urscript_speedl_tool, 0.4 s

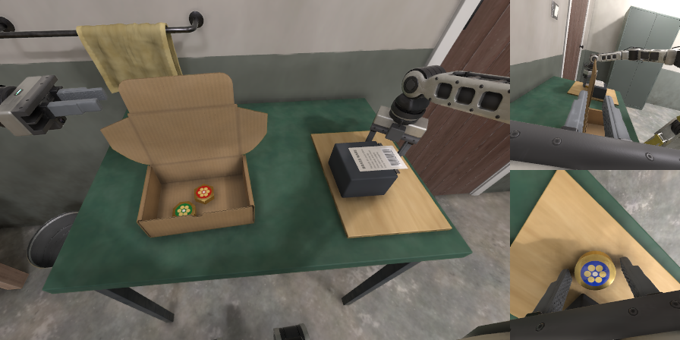R 356 458 453, 0 100 0, 86 0 -51, 73. L -282 227 354, 99 0 15, 15 0 -99, 24. Base. Head -8 50. Camera 484, 0 76 64, 100 0 0

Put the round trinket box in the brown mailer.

speedl(in_tool([0.000, -0.001, 0.001, 0.00, 0.00, 0.00]), a=5) # right
rq_move(180) # right
speedl(in_tool([0.000, 0.000, 0.000, 0.00, 0.00, 0.00]), a=5) # left
rq_move(200) # left
set_base([0.000, 0.000, 0.000])
set_head([0.00, 0.00])
